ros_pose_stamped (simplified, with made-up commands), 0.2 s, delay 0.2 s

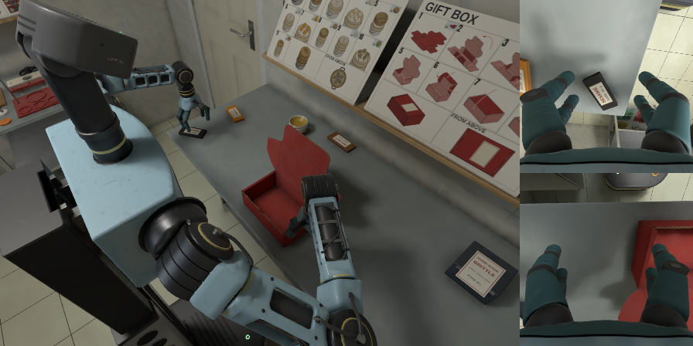R 381 -197 939, 0 0 -100, 0 100 0, 112, tips 19 -66 131, 19 66 131, -19 66 131, -19 -67 131. L 394 501 923, 0 -1 -100, -99 -12 0, 82, tips 19 49 131, 19 -49 131, -19 -49 131, -19 49 131. Base. Camera 45 -478 1703, 36 56 -75, 80 -60 -6
right_pose: {position: {x: 0.3810, y: -0.1972, z: 0.9389}, orientation: {x: 0.002, y: 1.000, z: 0.000, w: 0.002}}
right_gripper: {position: 0.1117}
right_thumb: {thumb_x: 0.0186, thumb_y: -0.0661, thumb_z: 0.1313}
right_index: {index_x: 0.0186, index_y: 0.0660, index_z: 0.1311}
right_middle: {middle_x: -0.0186, middle_y: 0.0660, middle_z: 0.1312}
right_ring: {ring_x: -0.0186, ring_y: -0.0666, ring_z: 0.1311}
left_pose: {position: {x: 0.3936, y: 0.5015, z: 0.9230}, orientation: {x: 0.749, y: -0.663, z: 0.003, w: 0.001}}
left_gripper: {position: 0.0815}
left_thumb: {thumb_x: 0.0186, thumb_y: 0.0491, thumb_z: 0.1314}
left_index: {index_x: 0.0186, index_y: -0.0486, index_z: 0.1311}
left_middle: {middle_x: -0.0186, middle_y: -0.0485, middle_z: 0.1310}
left_ring: {ring_x: -0.0186, ring_y: 0.0489, ring_z: 0.1310}
base: {forward: 0.0000, left: 0.0000, turn_left: 0.000}

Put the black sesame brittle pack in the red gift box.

right_pose: {position: {x: 0.3809, y: -0.1970, z: 0.9390}, orientation: {x: 0.002, y: 1.000, z: 0.000, w: 0.002}}
right_thumb: {thumb_x: 0.0186, thumb_y: -0.0657, thumb_z: 0.1314}
right_index: {index_x: 0.0186, index_y: 0.0662, index_z: 0.1311}
right_middle: {middle_x: -0.0186, middle_y: 0.0657, middle_z: 0.1312}
right_ring: {ring_x: -0.0186, ring_y: -0.0665, ring_z: 0.1312}
left_pose: {position: {x: 0.3961, y: 0.5881, z: 0.9188}, orientation: {x: 0.883, y: -0.470, z: -0.002, w: -0.002}}
left_gripper: {position: 0.0821}
left_thumb: {thumb_x: 0.0186, thumb_y: 0.0493, thumb_z: 0.1314}
left_index: {index_x: 0.0186, index_y: -0.0493, index_z: 0.1315}
left_middle: {middle_x: -0.0186, middle_y: -0.0484, middle_z: 0.1316}
left_ring: {ring_x: -0.0186, ring_y: 0.0487, ring_z: 0.1312}
base: {forward: 0.0001, left: -0.0002, turn_left: 0.000}
